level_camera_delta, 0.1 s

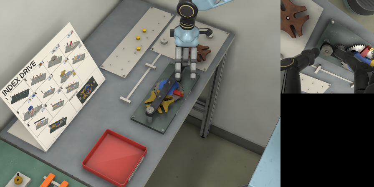R 186 1280 1237, 1 100 -2, -3 -2 -100, 36, tips 0 -31 176, 30 125 157, 0 29 178, -30 124 157. Base. Camera 1371, 0 78 63, 100 0 0

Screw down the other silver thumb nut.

R500503500499456500499t500501500i500500500m500500500r500500500 B500500500
